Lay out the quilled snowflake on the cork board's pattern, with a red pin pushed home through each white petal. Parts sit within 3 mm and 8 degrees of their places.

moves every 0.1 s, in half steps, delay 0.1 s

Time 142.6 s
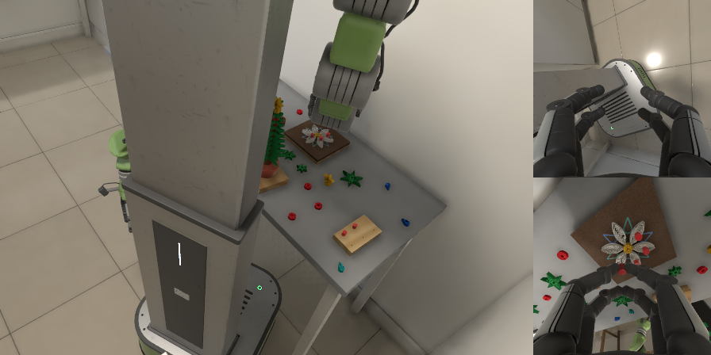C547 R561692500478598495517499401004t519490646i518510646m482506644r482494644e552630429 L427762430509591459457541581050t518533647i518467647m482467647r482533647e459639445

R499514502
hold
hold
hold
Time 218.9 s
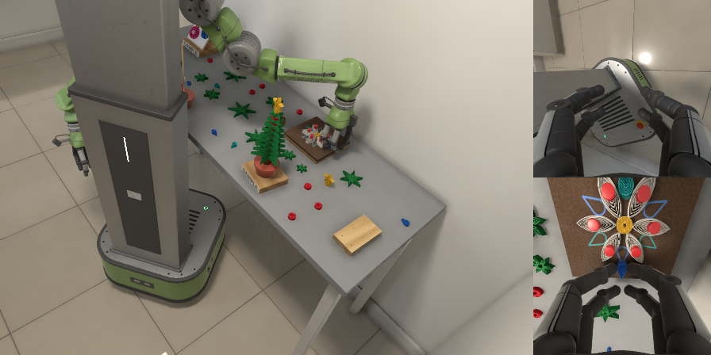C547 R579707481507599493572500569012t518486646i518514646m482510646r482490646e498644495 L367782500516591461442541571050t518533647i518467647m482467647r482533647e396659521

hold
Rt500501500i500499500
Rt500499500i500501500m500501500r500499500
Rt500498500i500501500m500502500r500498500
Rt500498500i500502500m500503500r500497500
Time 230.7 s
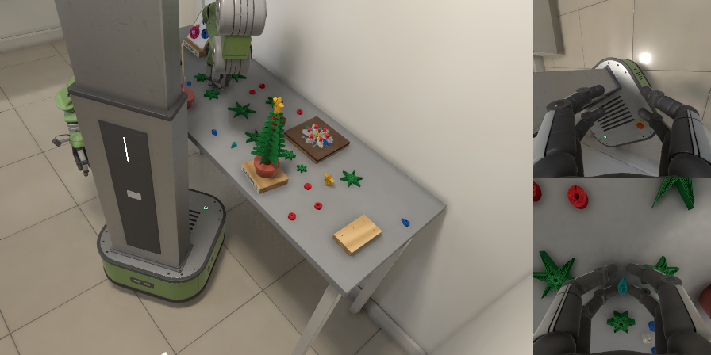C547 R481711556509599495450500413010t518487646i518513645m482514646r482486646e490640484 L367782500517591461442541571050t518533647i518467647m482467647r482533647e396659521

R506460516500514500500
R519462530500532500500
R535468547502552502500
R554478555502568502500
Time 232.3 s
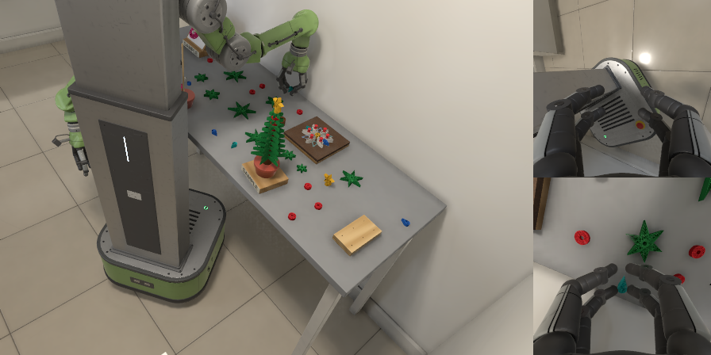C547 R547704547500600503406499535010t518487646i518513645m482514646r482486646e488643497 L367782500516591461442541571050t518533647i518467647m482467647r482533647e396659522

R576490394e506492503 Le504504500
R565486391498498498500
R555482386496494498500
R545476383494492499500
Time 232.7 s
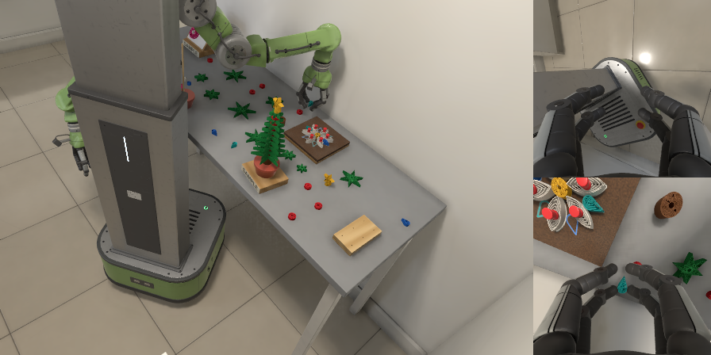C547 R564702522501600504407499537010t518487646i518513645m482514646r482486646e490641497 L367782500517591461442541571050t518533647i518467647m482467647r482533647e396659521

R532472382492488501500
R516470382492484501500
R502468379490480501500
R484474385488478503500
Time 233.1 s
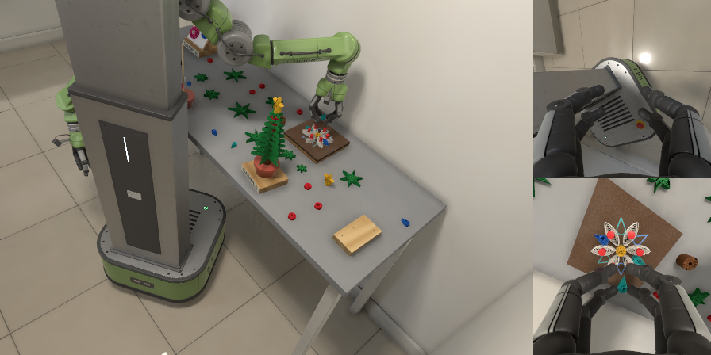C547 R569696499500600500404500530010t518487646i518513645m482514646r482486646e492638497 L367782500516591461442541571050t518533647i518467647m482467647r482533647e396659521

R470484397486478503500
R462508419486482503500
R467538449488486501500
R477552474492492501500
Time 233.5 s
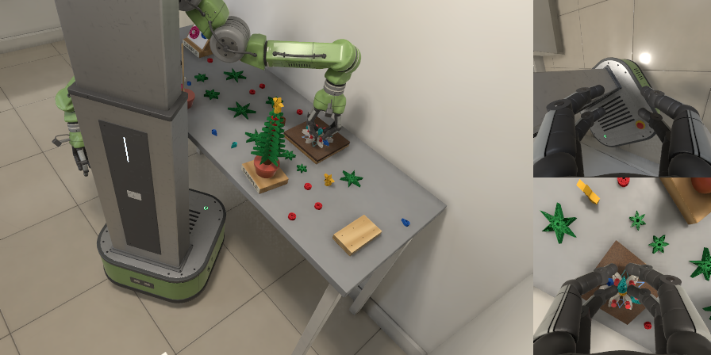C547 R562697478499600492401500516010t518487646i518513645m482514646r482486646e488636497 L367782500516591461442541571050t518533647i518467647m482467647r482533647e396659521

R489546491
R498528498498498500500
hold
R498502500
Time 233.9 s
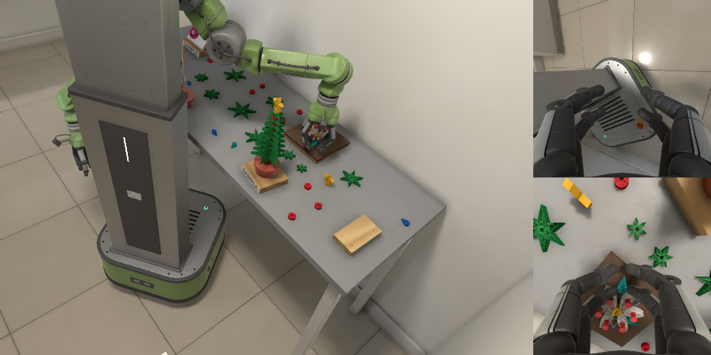C547 R561704477498599490401500514010t518487646i518513645m482514646r482486646e486639497 L367782500516591461442541571050t518533647i518467647m482467647r482533647e396659521

hold
hold
hold
R500504500
R500510500
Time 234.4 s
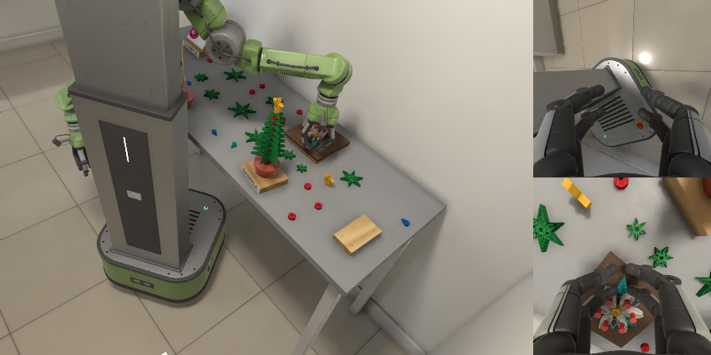C547 R561704477499599490401500514010t518487646i518513645m482514646r482486646e486639497 L367782500516591461442541571050t518533647i518467647m482467647r482533647e396659521

R500512500
R500512500
hold
hold
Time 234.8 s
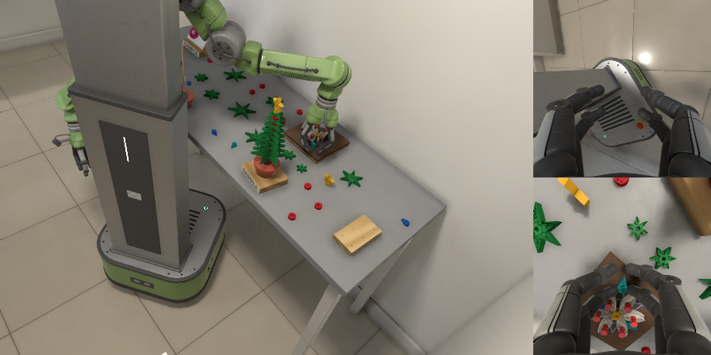C547 R561706477499599490401500514010t518487646i518513645m482514646r482486646e486639497 L367782500516591461442541571050t518533647i518467647m482467647r482533647e396659521

hold
R500500500
Rt500498500i500502500m500501500r500499500
Rt500496501i500505501m500503501r500497501
Rt500496501i500505501m500504501r500496501
hold
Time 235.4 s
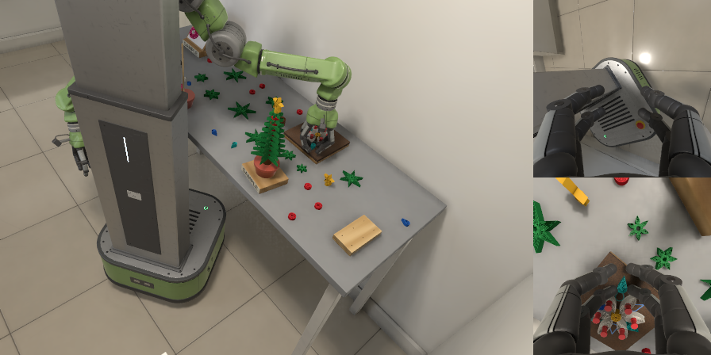C547 R561707477499599490401500514014t518485646i518514646m482515646r482485646e486639497 L367782500516591461442541571050t518533647i518467647m482467647r482533647e396659521

hold
R495500494500506500500t500499500
R490500483500518500500
R487498475500526500500e498496500
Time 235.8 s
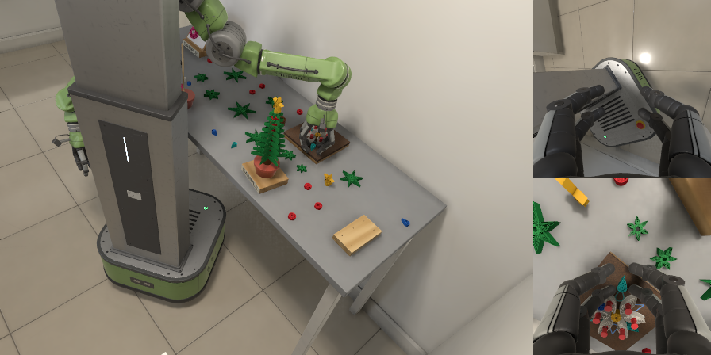C547 R561707476498599490401500516019t518482647i518517646m482518647r482482647e486639497 L367782500516591461442541571050t518533647i518467647m482467647r482533647e396659521

R487498475500528500500e500494500
R488500481500520500500
R495500490500510500500
hold
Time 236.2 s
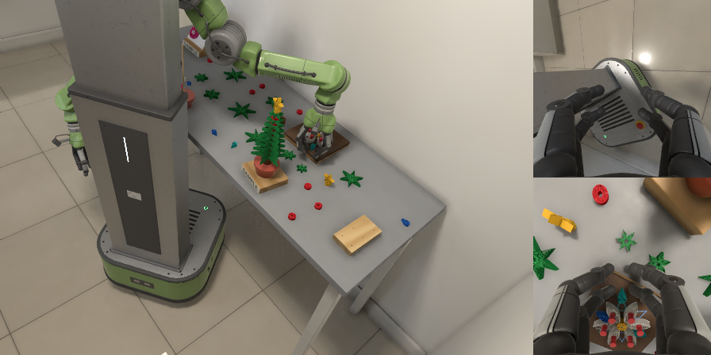C547 R558707471497600491406500534020t518482646i518518646m482518647r482482647e486639497 L367782500516591461442541571050t518533647i518467647m482467647r482533647e396659522

hold
hold
Rt500505500i500496500m500495500r500505500
hold
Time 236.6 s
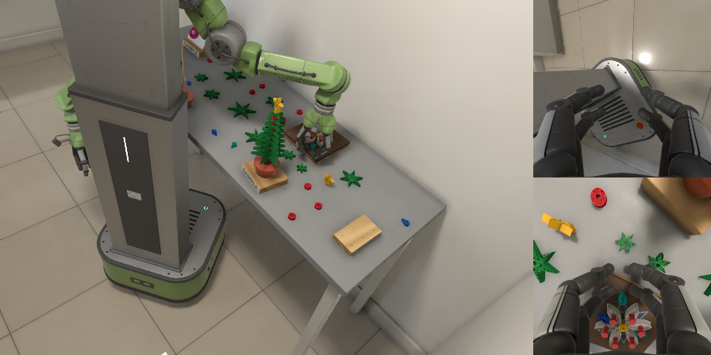C547 R558706471497599491406500535018t518483647i518517646m482517647r482482647e486639497 L367782500516591461442541571050t518533647i518467647m482467647r482533647e396659522

Rt500505500i500496500m500494500r500506500
Rt500505500i500496500m500495500r500506500
Ri500496500m500496500r500504500
Rt500502499i500497499m500496498r500504498
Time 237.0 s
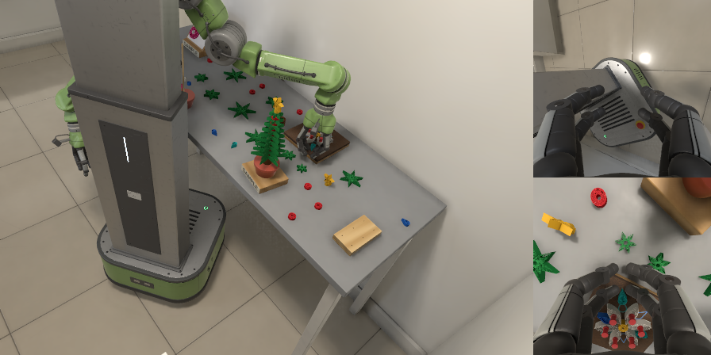C547 R558706471497599491406500534008t518489647i518513646m482511647r482489647e486639497 L367782500516591461442541571050t518533647i518467647m482467647r482533647e396659522

Rt500501500i500499500m500499500r500501500
Ri500499500
R503500506
R505500514
R506500521
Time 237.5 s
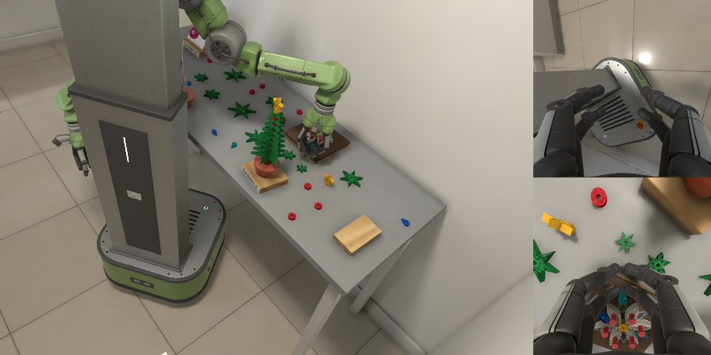C547 R559706472497599491406500534004t518491646i518510646m482510647r482490647e486639497 L367782500516591461442541571050t518533647i518467647m482467647r482533647e396659522

R506500523
R508498521
R506498516
R503500510
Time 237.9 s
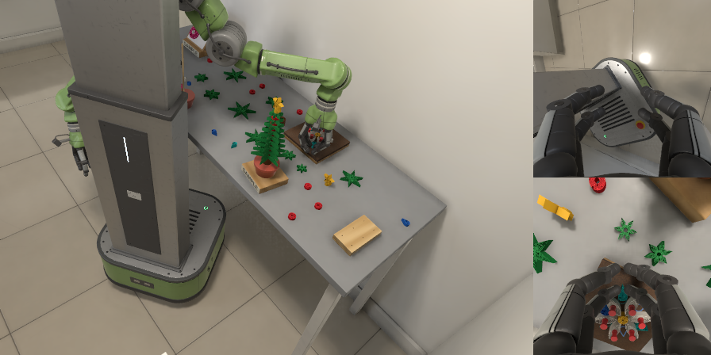C547 R560706477497599490406500534004t518491646i518510646m482510647r482490647e487639497 L367782500516591461442541571050t518533647i518467647m482467647r482533647e396659522

hold
hold
hold
R502498504
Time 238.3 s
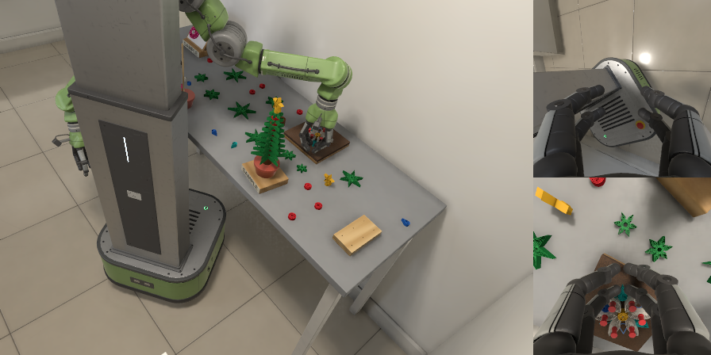C547 R560707477497599490406500534004t518491646i518510646m482510647r482490647e487639497 L367782500516591461442541571050t518533647i518467647m482467647r482533647e396659522

R503498510
hold
hold
R500500500
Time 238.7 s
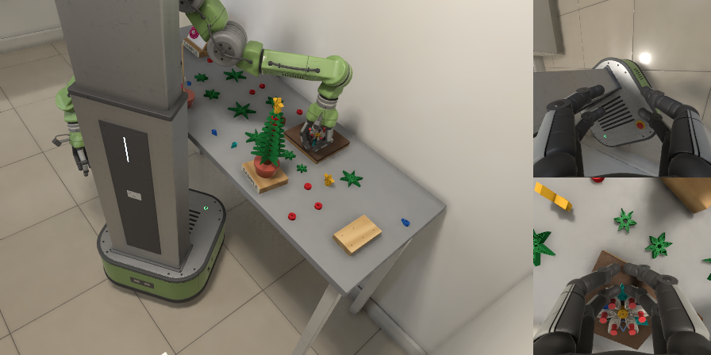C547 R561706479497599491406500534004t518491646i518510646m482510647r482490647e487639497 L367782500516591461442541571050t518533647i518467647m482467647r482533647e396659522

hold
R500498500t500497500i500502500m500502499r500497499
R500486500t500491500i500508500m500508499r500492499
R500474500m500508500r500491500
R504472498500498500500
R512474495504494500500
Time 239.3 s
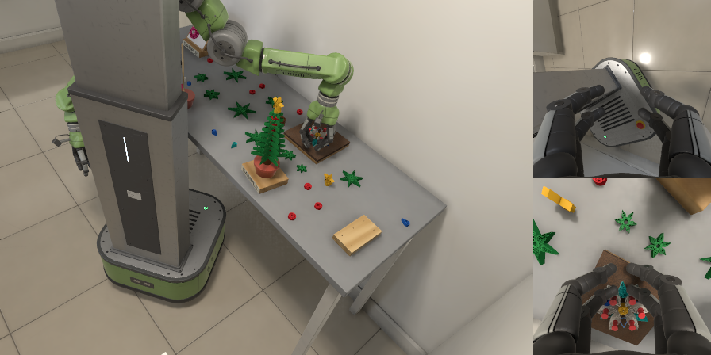C547 R561703479497599491406500534018t518483647i518516646m482516646r482483646e487638497 L367782500516591461442541571050t518533647i518467647m482467647r482533647e396659522

R533472489512484497500r500499500
R555470482521474494500m500501500
R570458479532462495500
R578442476538454496500
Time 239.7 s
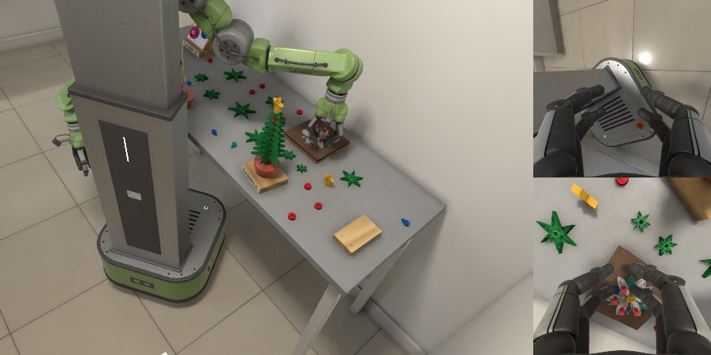C547 R568698477500600499403500524020t518482647i518518646m482518647r482481646e493637495 L367782500517591461442541571050t518533647i518467647m482467647r482533647e396659522

R576426474540450498500
R566418477538450500500
R554418481534454503500
R543426484528460503500
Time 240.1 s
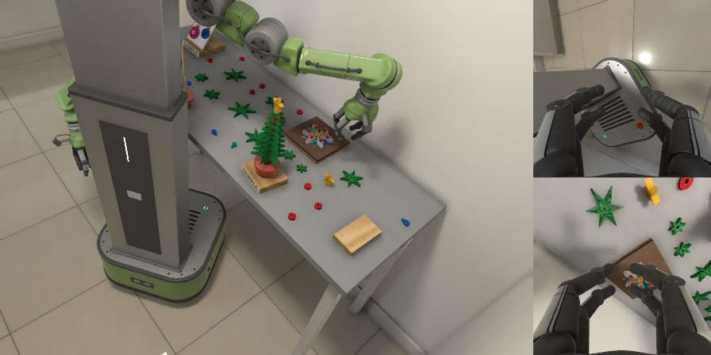C547 R584683473496596527401499488020t518482647i518518646m482518647r482481646e515627485 L367782500516591461442541571050t518533647i518467647m482467647r482533647e396659522

R529446489519470504500
R518470494510482503500
R506488497504492502500
hold
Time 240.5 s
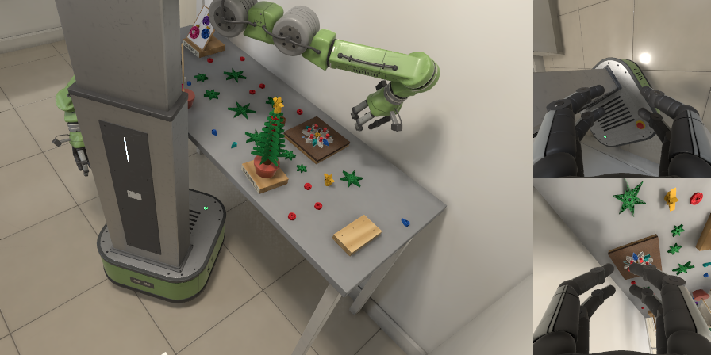C547 R591671470485591540406500465020t518482647i518518646m482519647r482481646e530613477 L367782500516591461442541571050t518533647i518467647m482467647r482533647e396659522

hold
hold
hold
B499499499
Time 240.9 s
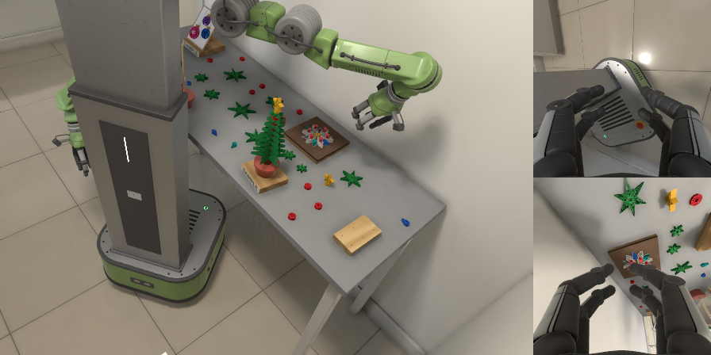C547 R591671470485591540406500465020t518482647i518518646m482519647r482481646e530613477 L367782500516591461442541571050t518533647i518467647m482467647r482533647e396659522

B495495492
B486487479
B475478463
B465470450
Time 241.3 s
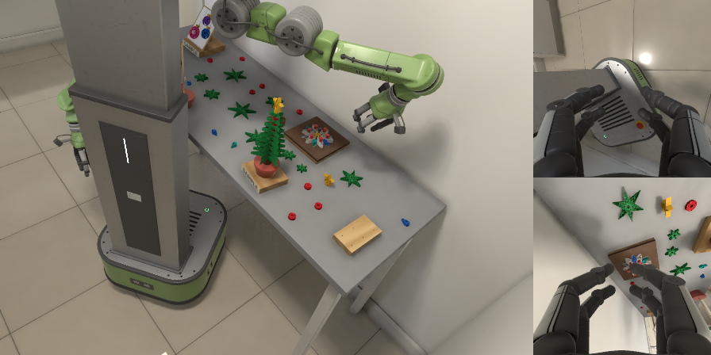C547 R591670461487591539405500469020t518482647i518518646m482519647r482481646e532613465 L370782499515590460445541573050t518533647i518467647m482467647r482533647e401659517

R506504485502500500500 B458464440
B454460434
B453460432
B454462434
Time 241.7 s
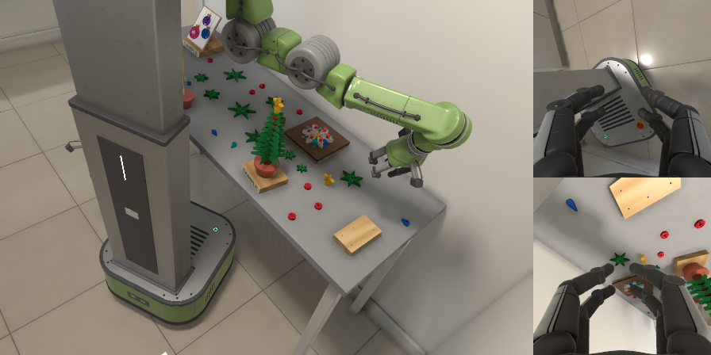C547 R594671415493591542401500484020t518482647i518518646m482519647r482481646e536613435 L381782489508591459457541581050t518533647i518467647m482467647r482533647e413659505

B459465440
B466470449
B474478462
B484487477
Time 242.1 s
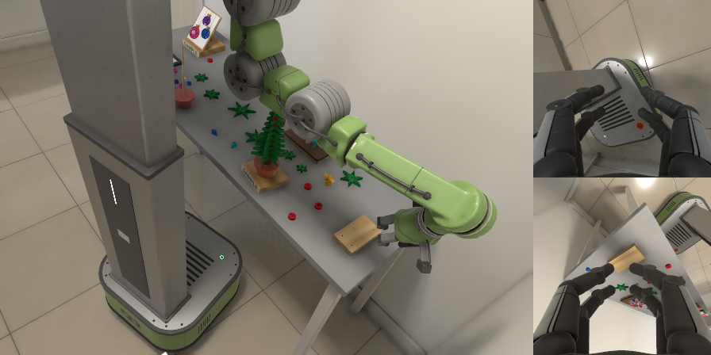C547 R588671366501591542400500502020t518482647i518518646m482519647r482481646e534613397 L391782477501591458473540587050t518533647i518467647m482467647r482533647e425659487

hold
hold
hold
hold
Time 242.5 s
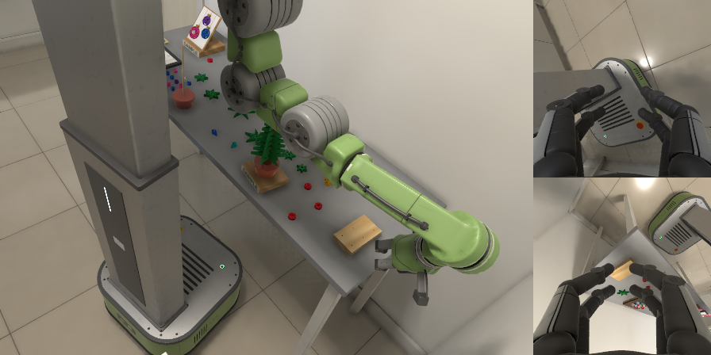C547 R585671356503591542400500506020t518482647i518518646m482519647r482481646e532613388 L393782475499591458476541588050t518533647i518467647m482467647r482533647e427659483

hold
hold
hold
hold
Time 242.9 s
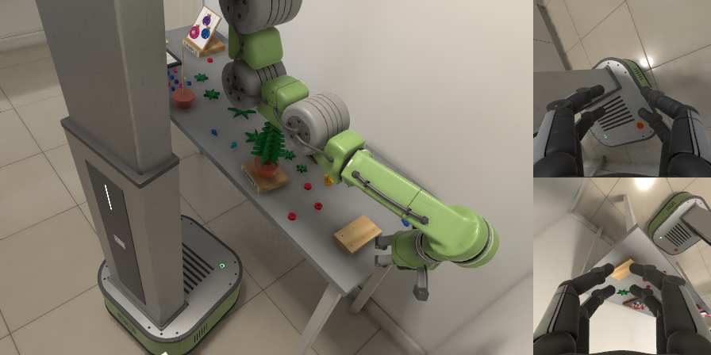C547 R585671356503591542400500506020t518482647i518518646m482519647r482481646e532613388 L393782475499591458476541588050t518533647i518467647m482467647r482533647e428659483

hold
R504502516497498499500
R510510526497494499500
R521526545494488501500
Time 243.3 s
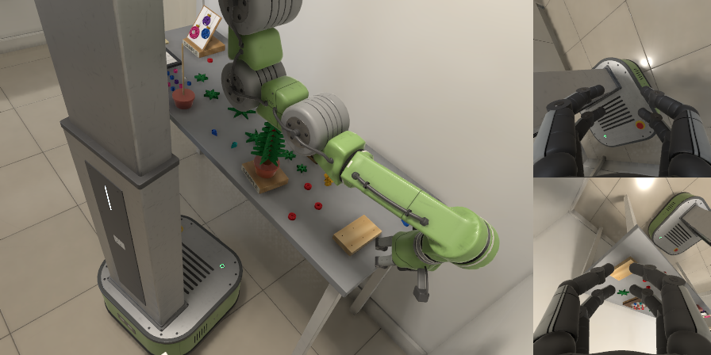C547 R585671357503591541400500506020t518482647i518518646m482519647r482481646e532614388 L393782475499591458476541588050t518533647i518467647m482467647r482533647e428659483

R534540563491482501500
R545552583488476500500 L500500500
R552558590486472499500
R555558595485468497500
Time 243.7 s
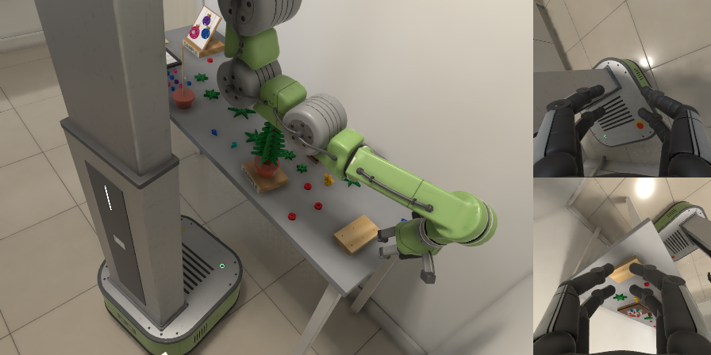C547 R592679369497593536400500493020t518482647i518518646m482519647r482481646e534620396 L393782475499591458476541588050t518533647i518467647m482467647r482533647e428659483

R556554594485468495500
R558550593484466493500
R560546592484466493500
R561542594486466492500
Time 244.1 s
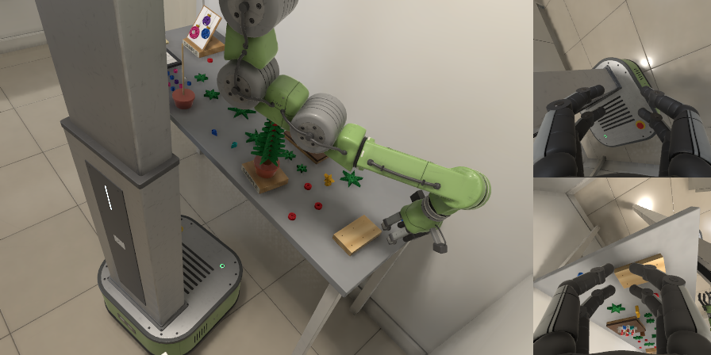C547 R604692389492597523405499469020t518482647i518518646m482519647r482481646e539627406 L393782475499591458476541588050t518533647i518467647m482467647r482533647e428659483

R561538594488468491500
R556530586488470491500
R547524574491474492500
R533518553494482494500
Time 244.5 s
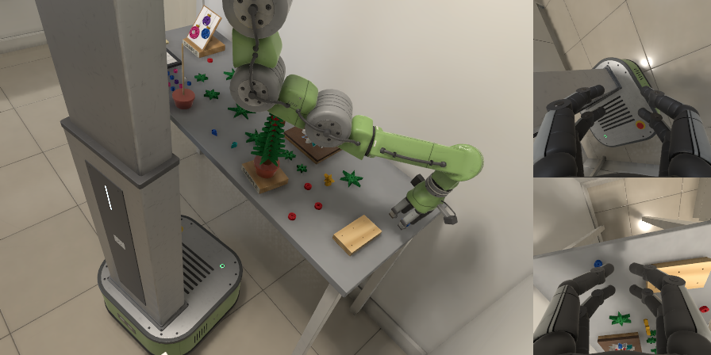C547 R617701408492599511415499447020t518482647i518518646m482519647r482481646e547629415 L393782475499591458476541588050t518533647i518467647m482467647r482533647e428659483

R519514529498490497500
R506506510
R501500502
hold
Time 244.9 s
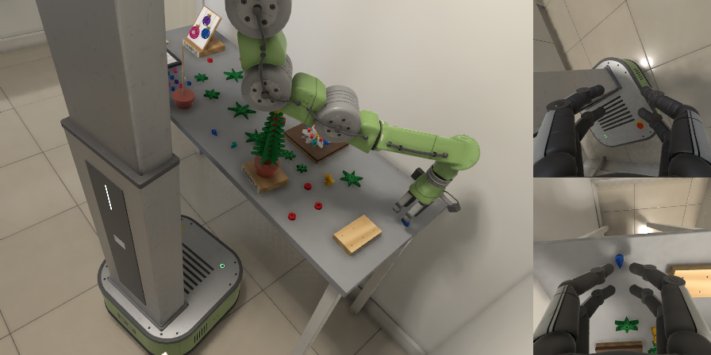C547 R622704416493599508420499439020t518482647i518518646m482519647r482481646e551629418 L393782475499591458476541588050t518533647i518467647m482467647r482533647e428659483

hold
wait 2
R497498499
R496496498
hold
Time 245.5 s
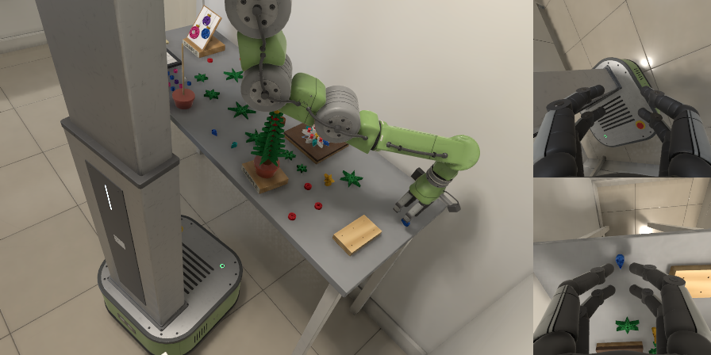C547 R622704416493599508420500439020t518482647i518518646m482519647r482481646e551629418 L393782475499591458476541588050t518533647i518467647m482467647r482533647e428659483

hold
hold
R499506503
R500516504499498498500
R499528505
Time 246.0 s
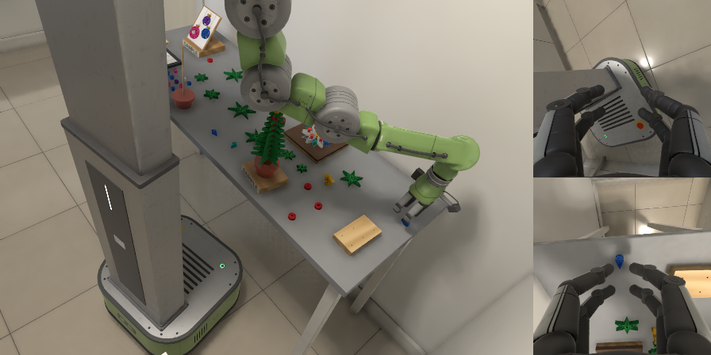C547 R622704416493599508420500440020t518482647i518518646m482519647r482481646e551630418 L393782475499591458476541588050t518533647i518467647m482467647r482533647e428659483

R500534504
R499530503
R499520503
hold
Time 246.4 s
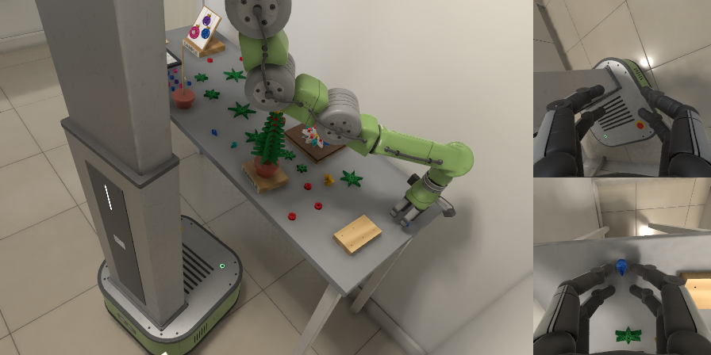C547 R623712417494599508421500439020t518482647i518518646m482519647r482481646e552631418 L393782475499591458476541588050t518533647i518467647m482467647r482533647e428659483

R497500499
hold
Ri500501501
Rt500502500i500499500m500497500r500502500
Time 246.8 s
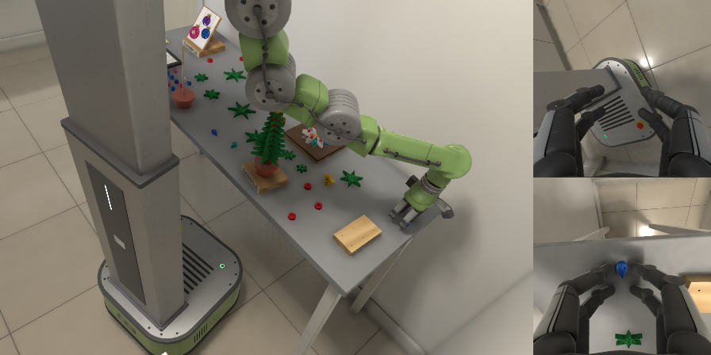C547 R623712417494600508421500439020t518482646i518518646m482519647r482481646e552632418 L393782475499591458476541588050t518533647i518467647m482467647r482533647e428659483

Rt500504500i500496500m500495500r500505500
Rt500504500
Ri500497499m500497499r500503499
Rt500502499i500497499m500497499r500503499
Ri500497499m500497499
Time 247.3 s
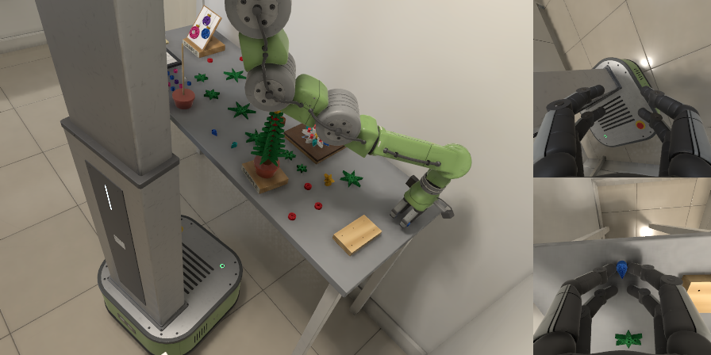C547 R623712417494600508421500439014t518485646i518515646m482514646r482486646e552632418 L393782475499591458476541588050t518533647i518467647m482467647r482533647e428659483

hold
hold
R498486501
R497472499t500502500i500498500
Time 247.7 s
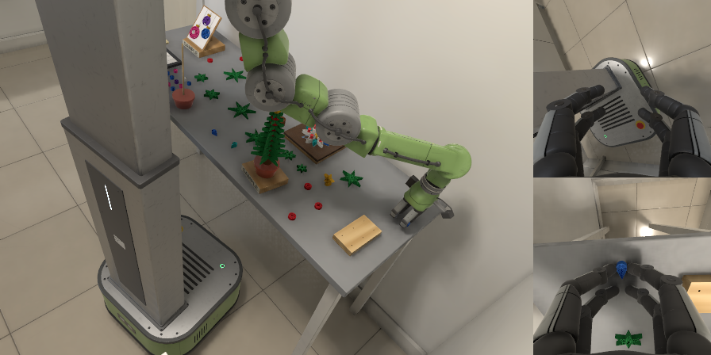C547 R623712417494600508421500439013t518485646i518514646m482512646r482488646e552632418 L393782475499591458476541588050t518533647i518467647m482467647r482533647e428659483

R497468490
R492472477504504502500
R480472454507514505500
R469472426508522507500e486488464
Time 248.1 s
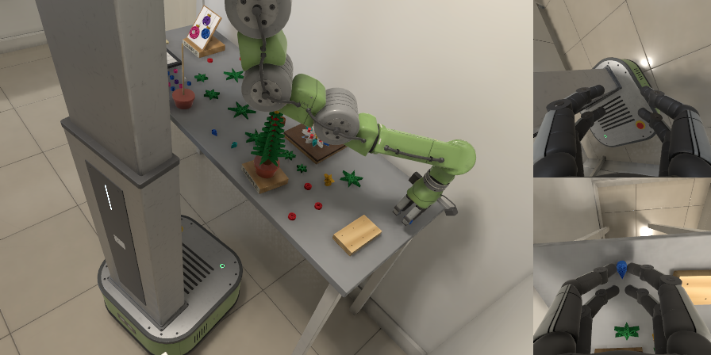C547 R622707415494599509420500440013t518486646i518514646m482511646r482488646e550631417 L393782475499591458476541588050t518533647i518467647m482467647r482533647e428659483

R457466405511528507500e480486454
R448460396514530508500e476484449 Le503502498
R440456396516532507500i500496499r500501500e473486449
R438450400516532507500e472482451
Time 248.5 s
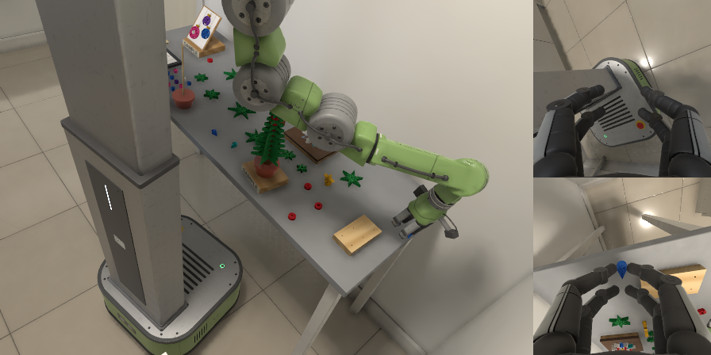C547 R614700397492598519410501456013t518486646i518514646m482511646r482488646e546628408 L393782475499591458476541588050t518533647i518467647m482467647r482533647e427658483

R435444403513532506500e473474453 Le502500499
R433440407513532506500
R433434412514532504500
R433428416514530504500
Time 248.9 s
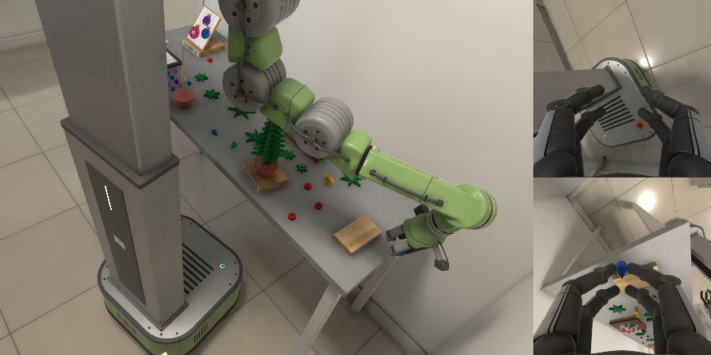C547 R600689376494595531402501479012t518486646i518514646m482511646r482489645e539624398 L393782475499591458476541588050t518533647i518467647m482467647r482533647e428659483

R438432427513528502500
R446436439510524501500
R460454458508516502500
R476472474504510502500
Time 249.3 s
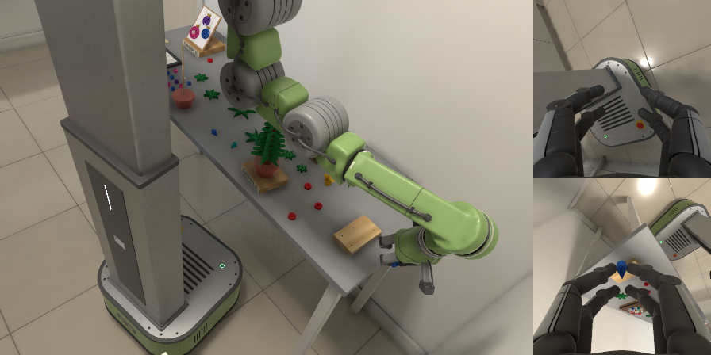C547 R588674360502592540400501501012t518486646i518514646m482511646r482489645e533616390 L393782475499591458476541588050t518533647i518467647m482467647r482533647e428659483

R490490490
hold
hold
R498498501
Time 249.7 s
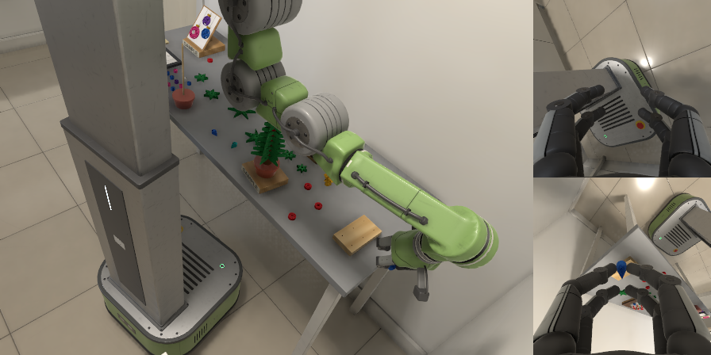C547 R585671357503591542400500505012t518486646i518514646m482511646r482489645e532614388 L393782475499591458476541588050t518533647i518467647m482467647r482533647e428659483

B500500501
B505505508
B514514521
B524524536
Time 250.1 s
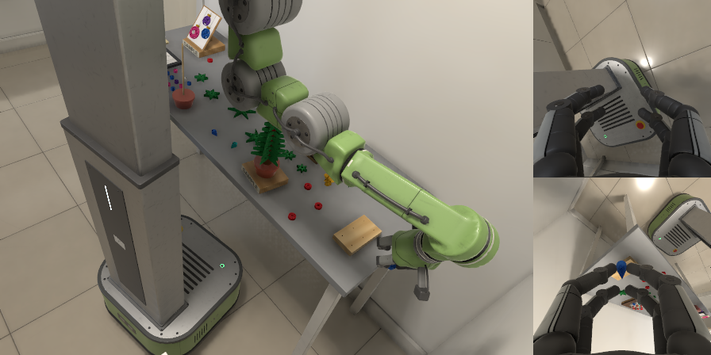C547 R586671359502591542400500503012t518486646i518514646m482511646r482489645e533613394 L392781475500591458475540588050t518533647i518467647m482467647r482533647e426659486

R498494517 B531533548
B537540558
B541544564
B542545567
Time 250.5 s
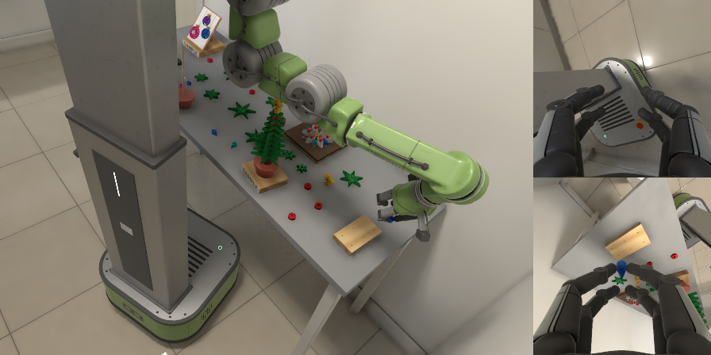C547 R592671395496591542400500491012t518486646i518514646m482511646r482489645e535614420 L385782485505591458464541584050t518533647i518467647m482467647r482533647e418659498

B541545565
B537541560
B532534551
B525526539
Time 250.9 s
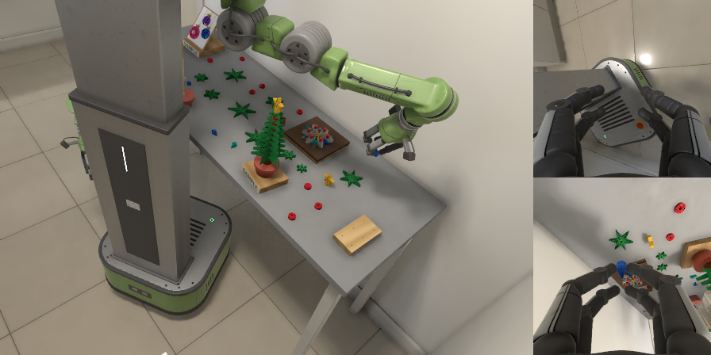C547 R593671449488591540404500472012t518486646i518514646m482511646r482489645e532613461 L373782497513591460448541575050t518533647i518467647m482467647r482533647e403659516

B516517525
B507507511
hold
hold
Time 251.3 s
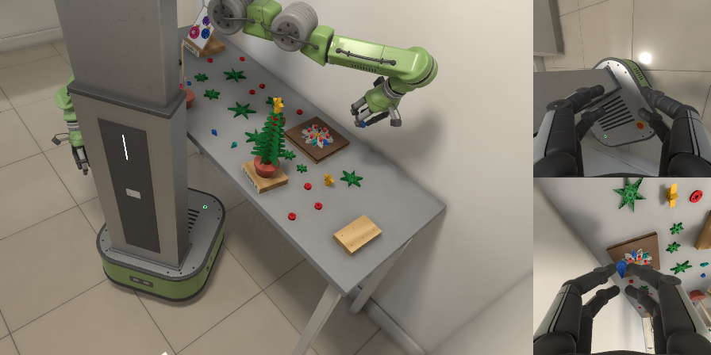C547 R589670472486591538407500464012t518486646i518514646m482511646r482489645e529613478 L366782502517591461443541571050t518533647i518467647m482467647r482533647e395659523

hold
hold
hold
hold
